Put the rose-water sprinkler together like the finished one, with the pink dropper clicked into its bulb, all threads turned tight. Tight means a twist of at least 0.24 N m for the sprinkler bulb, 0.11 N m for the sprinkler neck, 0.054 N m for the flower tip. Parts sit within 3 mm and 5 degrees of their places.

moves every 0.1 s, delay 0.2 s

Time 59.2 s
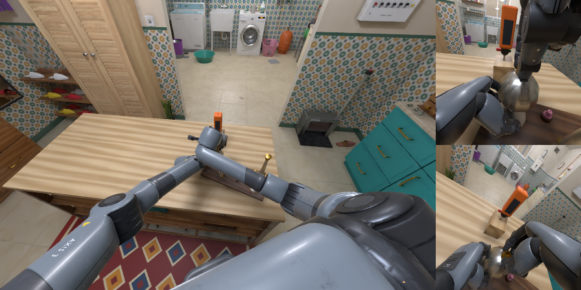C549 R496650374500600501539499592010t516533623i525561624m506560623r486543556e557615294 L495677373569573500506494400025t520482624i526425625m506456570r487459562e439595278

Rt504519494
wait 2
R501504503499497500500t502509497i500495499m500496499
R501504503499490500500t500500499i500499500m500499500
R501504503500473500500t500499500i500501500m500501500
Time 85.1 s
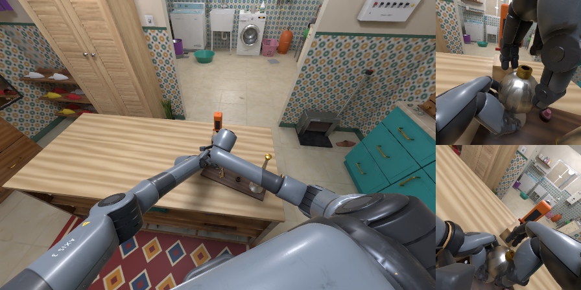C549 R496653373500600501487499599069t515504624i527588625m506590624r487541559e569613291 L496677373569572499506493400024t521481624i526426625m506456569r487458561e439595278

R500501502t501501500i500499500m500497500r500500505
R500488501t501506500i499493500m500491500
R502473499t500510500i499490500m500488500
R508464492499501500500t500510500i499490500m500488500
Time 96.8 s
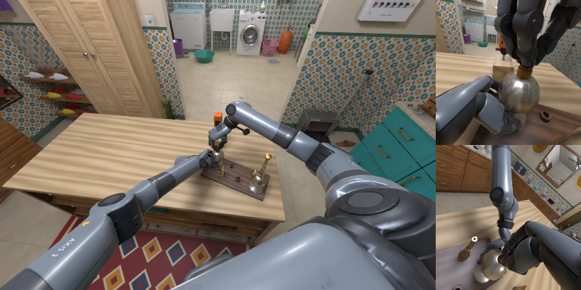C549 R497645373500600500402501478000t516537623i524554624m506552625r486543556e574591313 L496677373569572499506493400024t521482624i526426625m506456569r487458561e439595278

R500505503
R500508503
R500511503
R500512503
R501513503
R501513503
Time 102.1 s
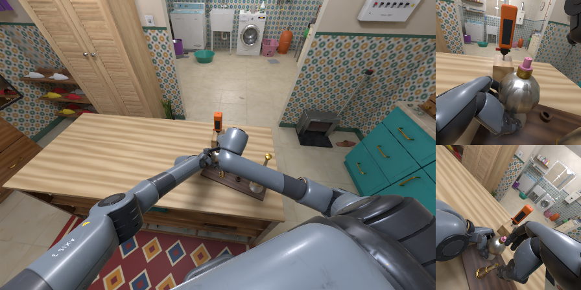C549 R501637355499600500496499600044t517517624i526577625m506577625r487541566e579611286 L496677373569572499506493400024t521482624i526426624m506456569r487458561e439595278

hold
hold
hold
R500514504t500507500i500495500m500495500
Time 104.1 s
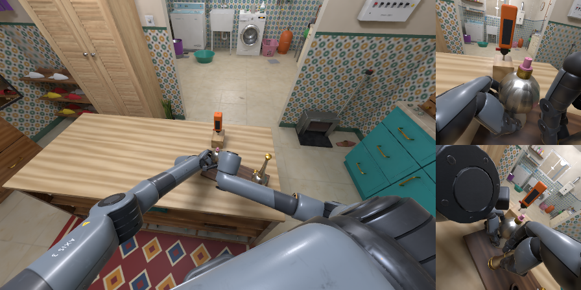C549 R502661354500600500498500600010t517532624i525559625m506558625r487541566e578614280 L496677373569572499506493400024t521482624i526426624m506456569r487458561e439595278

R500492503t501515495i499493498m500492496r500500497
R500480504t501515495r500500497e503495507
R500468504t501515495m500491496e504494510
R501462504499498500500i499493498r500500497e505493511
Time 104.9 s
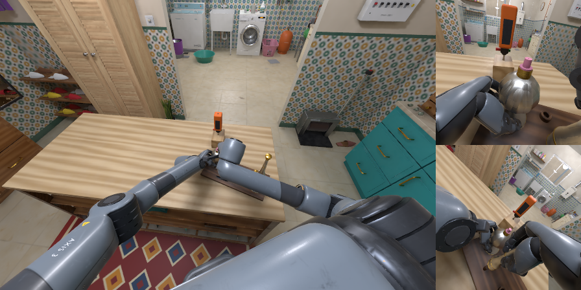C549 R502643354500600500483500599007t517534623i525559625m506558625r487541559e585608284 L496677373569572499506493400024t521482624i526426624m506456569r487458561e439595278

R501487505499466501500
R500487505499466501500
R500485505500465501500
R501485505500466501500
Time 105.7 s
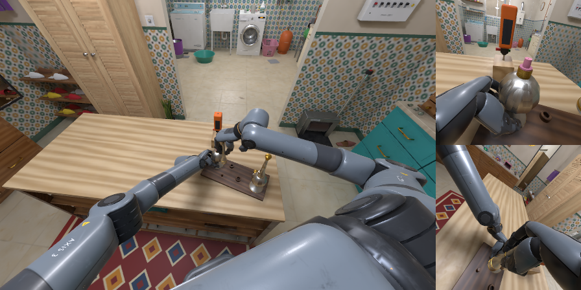C549 R503629355501600501407501536007t517535623i525559625m506558625r487542557e598582298 L496677373569572499506493400024t521482624i526426624m506456569r487458561e439595278

R498490511499466500500
R496490514499466500500
R494492520499466501500
R492494525499466500500
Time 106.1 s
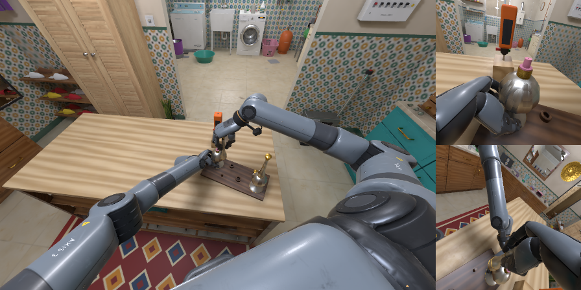C549 R503624358501600501401501485007t517535623i525558625m506558625r487542557e590580308 L496677373569572499506493400024t521482624i526426624m506456569r487458561e439595278

R490498527500466500500
R489503526500467500500
R490507524500473500500
R492510521500481499500
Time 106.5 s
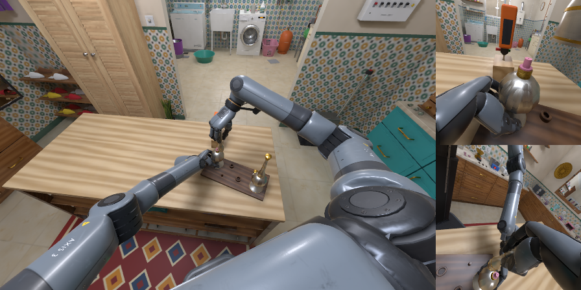C549 R500621367500600501422500437007t517535623i525558625m506558625r487542557e571579321 L496677373569572499506493400025t521482624i526426624m506456569r487458561e439595278

R496513514500490499500
R499514507
R500511503
R500506503
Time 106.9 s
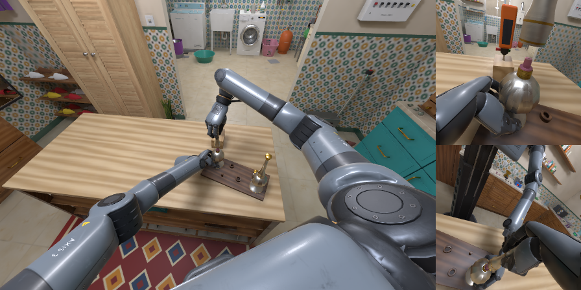C549 R497624373500600500440501420007t517535623i525558625m506558625r487542557e560578325 L496677373569572499506493400025t521482624i526426624m506456569r487458561e439595278

hold
hold
hold
hold
R501505503
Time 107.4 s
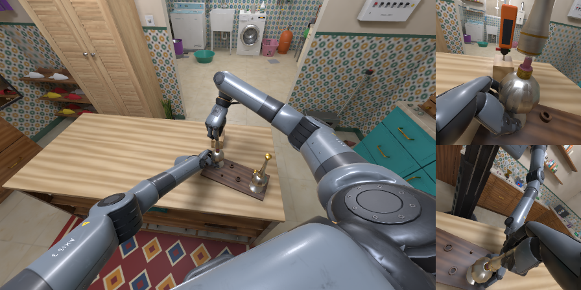C549 R497625373500600501439501421007t517535623i525558625m506558625r487542557e560578325 L496677373569572499506493400025t521482624i526426624m506456569r487458561e439595278

R502507502
R501508502
R500509502
R500509503
R500509504
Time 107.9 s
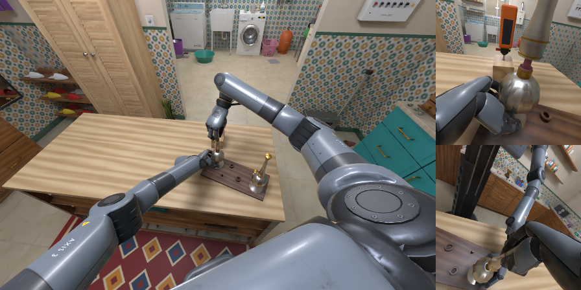C549 R497627373500600501439501421007t517535623i525558625m506558625r487542557e561579325 L496677373569572499506493400025t521482624i526426624m506456569r487458561e439595278

R500509504
R500509503
R500509503
R500509503
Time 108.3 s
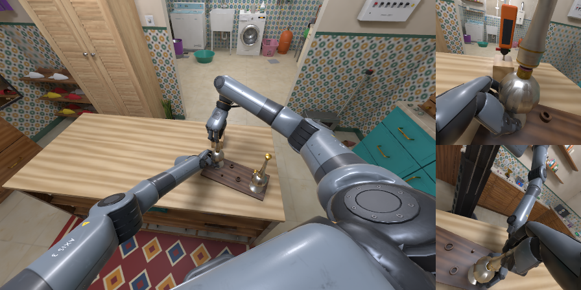C549 R498629373500600501439501421007t517535623i525558625m506558625r487542557e560580325 L496677373569572499506493400025t521482624i526426624m506456569r487458561e439595278

R500508503
R500506503
R499506504
R499506504
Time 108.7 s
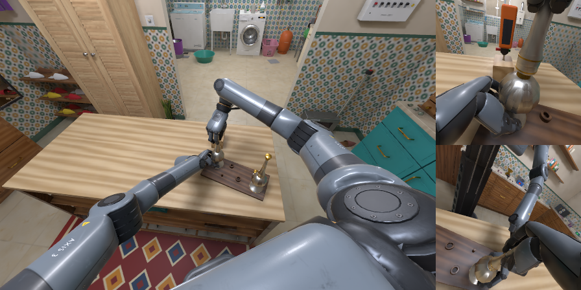C549 R498632373501600501439501421007t517535623i525558625m506558625r487542557e560580324 L496677373569572499506493400025t521482624i526426624m506456569r487458561e439595278

R500506503
R500506502
R500507502
R500503503
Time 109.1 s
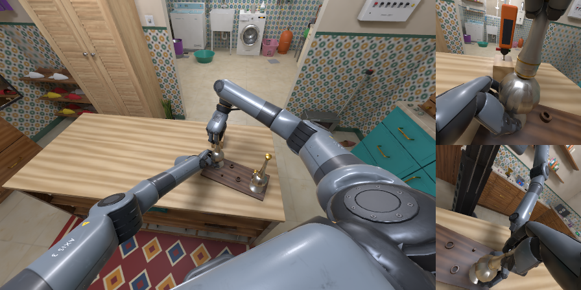C549 R497632373500600501439501421007t517534624i524558625m506557625r487542557e560581324 L496677373569572499506493400025t521482624i526426624m506456569r487458561e439595278

hold
hold
Rt503517495i499493497r500501499
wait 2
R500503503499507500500
R500503503499517500500
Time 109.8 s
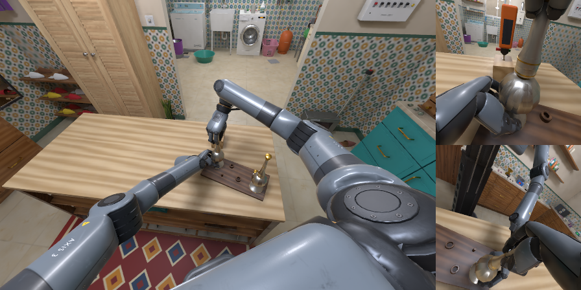C549 R498632373500600501439501421007t517534624i524558624m506557625r486543556e560581324 L496677373569572499506493400025t521482624i526426624m506456569r487458561e439595278

R500504502500532500500
R500504502500545500500
R501504502499551500500
R500504503499553500500
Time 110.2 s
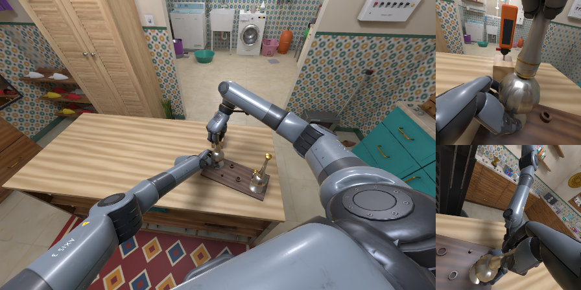C549 R497632373501600501415501447007t517534624i524558624m506557625r486543556e571584318 L496677373569572499506493400025t521482624i526426624m506456569r487458561e439595278

R500504503499552500500
R500504503499552500500
R500504503500552500500
R500504502500552500500
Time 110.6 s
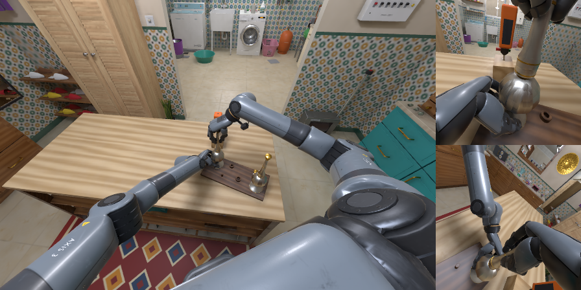C549 R497632373501600500403502523007t517535624i525558624m506558625r486543556e585587308 L496677373569572499506493400025t521482624i526426624m506456569r487458561e439595278

R500504503500552500500
R499504503500553500500
R499504504500553499500
R499504504500552499500
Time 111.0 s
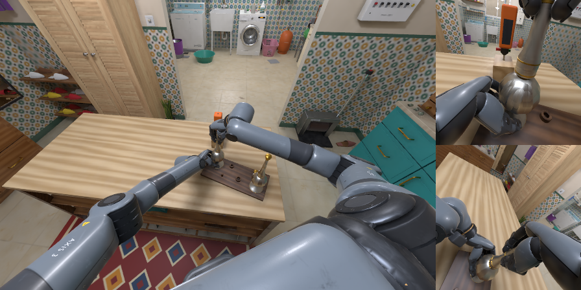C549 R497632372500600499447501585007t517535624i525559624m506558625r486543556e582597302 L496677373569572499506493400025t521482624i526426624m506456569r487458561e439595278

R499503504499553499500
R500503504499553499500
R500502504499552499500
R500502504499549498500
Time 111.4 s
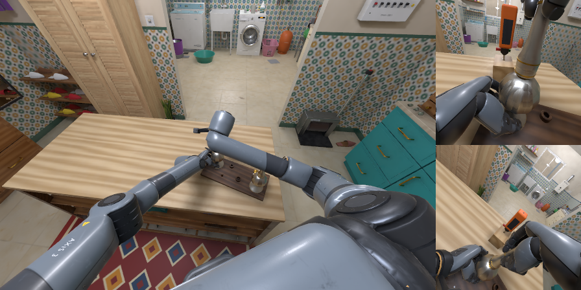C549 R496632373499600499524501597007t517535624i525559624m506558625r486543556e563607303 L496677373569572499506493400025t521482624i526426624m506456569r487458561e439595278

R499502503500531498500
hold
hold
R501502503499500500500t501515495m500490495
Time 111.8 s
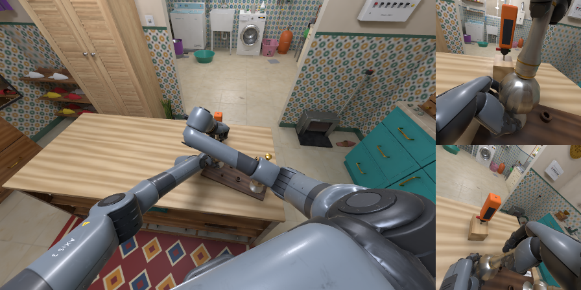C549 R496632373499600501572500569007t517535624i525559624m506558625r486543556e549609304 L496677373569572499506493400025t521482624i526427624m506456569r487458561e439595278

hold
R500502503t501512496i500494497m500492496
R500502503500496500500t500504499i500498499m500497499
R500502504500489500500t500499500i500501500m500501500
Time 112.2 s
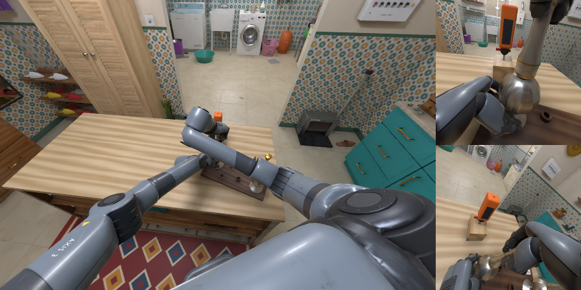C549 R496632373499600500572500569007t517535624i525559624m506558625r486543556e549609304 L496677373569572499506493400025t521482624i526427624m506456569r487458561e439595278

R500502504500473500500t500499500i500501500m500502500e529496500
R501503503500458500500t500499500i500502500m500502500e546492497
R501503502499450501500t500498499i500503500m500502499
R501504502499448501500t500495499i501505500m500506499r500499502
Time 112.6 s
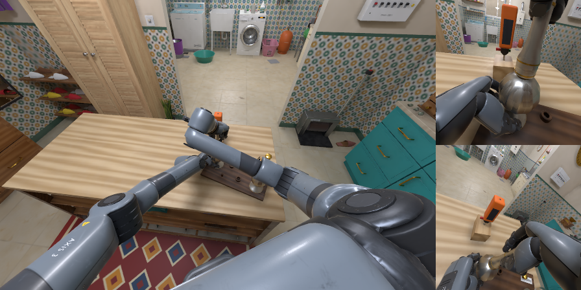C549 R496632373500600500549500587011t518532624i525560624m506560625r486543556e561607304 L496677373569572499506493400025t521482624i526426624m506456569r487458561e439595278

R501504503500448501500m500505499r500499505e547481495
R501504503500448501500t499497500i500502500m500503500r500497507e542475499
R501503503500449501500t499500500r500498507
R501502503499449502500r500499505
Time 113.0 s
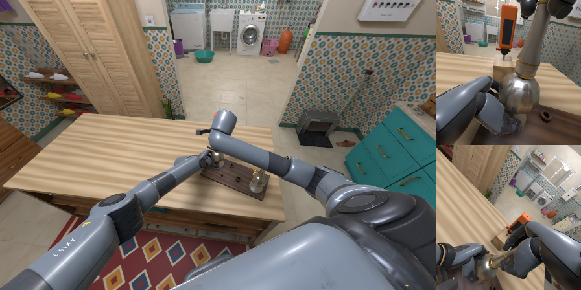C549 R496632373501600500473501596020t518528623i525565624m506565624r487542559e580599302 L496677373569572499506493400025t521482624i526426624m506456569r487458561e439595278

R501503503499449502500r500500503
R501503504500448501500r500500502
R501503505499448501500
R500502505499449501500
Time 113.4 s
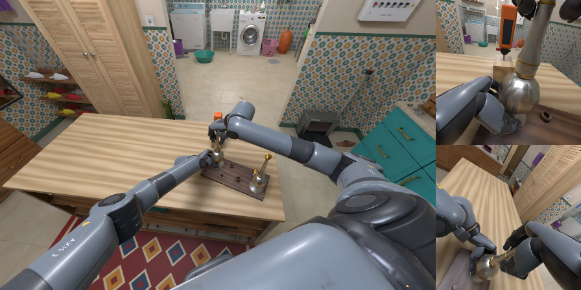C549 R497633372502600500413501549020t517529623i525565624m506565625r487540566e587587307 L495677373569572499506493400025t521482624i526426624m506456569r487458561e439595278

R499503504499449501500
R499503503499448501500
R499503504499448501500
R499504504499448500500
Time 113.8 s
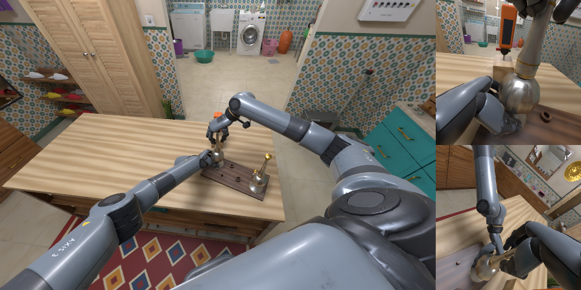C549 R498633373501600501403502474020t517529623i525565624m506565625r487540567e575583318 L495677373569572499506493400025t521482624i526426624m506456569r487458561e439595278

R499504503499448499500
R499503503499452499500
R499503504499470500500
R500503503499489499500
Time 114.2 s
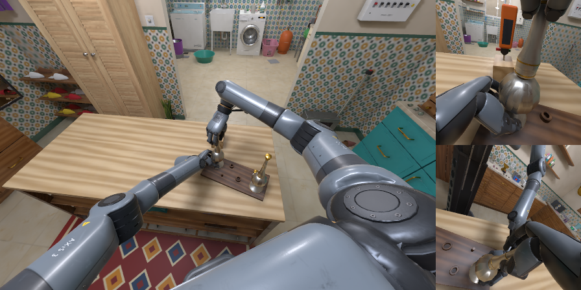C549 R498633373500600501450501413020t517529623i525565624m506565625r487540567e554578326 L496677373569572499506493400025t521482624i526426624m506456569r487458561e439595278

R501503503
hold
Rt500502500i500499500m500497500
R500504503499501500500t500504500i500496500m500495500
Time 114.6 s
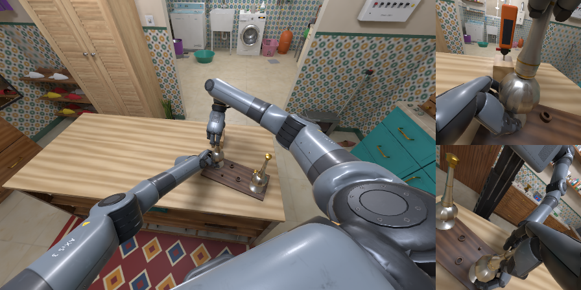C549 R497632373500600501466501406020t517529623i525565624m506565625r487540567e551577327 L495677373569572499506493400025t521482624i526426624m506456569r487458561e439595278

R500504503499503500500m500495500
R500504504500504500500t500504500i500496500m500496500
R500503504500505500500t500499500i500501500m500499500
R500503503499510500500t501507498i500498499m500497498r500500499
